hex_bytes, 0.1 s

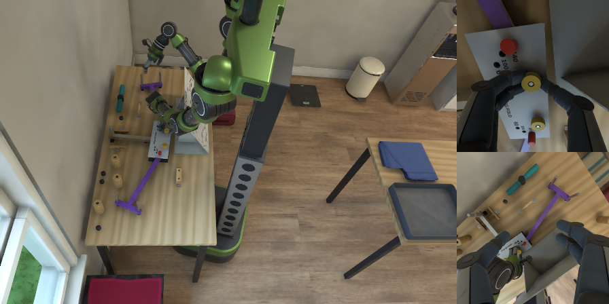R -210 1283 1410, -22 96 16, 52 -2 85, 71, tips 0 -45 146, 12 44 147, -12 43 147. L -111 1585 1237, -2 100 1, 97 2 -22, 19, tips 0 18 144, 12 -19 146, -12 -17 146. Base. Camera 2446, 12 81 58, 99 -15 0

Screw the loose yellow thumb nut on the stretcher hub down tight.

8008008008008008006E58008008008008008008008008007FA80080180280F9B5F80800800800800800800800800800800800800
